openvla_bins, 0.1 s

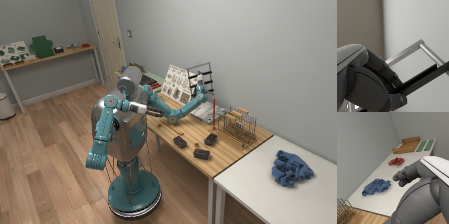R -74 -13 1220, 67 7 74, 68 33 -65, 96, tips 15 -12 123, 21 106 124, 4 106 125. L 258 -297 1884, 6 -52 85, 20 84 50, 10, tips 15 -33 124, 21 -58 126, 5 -58 126. Base. Camera 1871, -8 -85 -52

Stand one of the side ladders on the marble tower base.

128 128 128 128 128 128 255 128 128 128 128 128 128 128 128 128 124 134 138 122 110 120 0 128 128 128 128 128 128 128 128 128 128 128 128
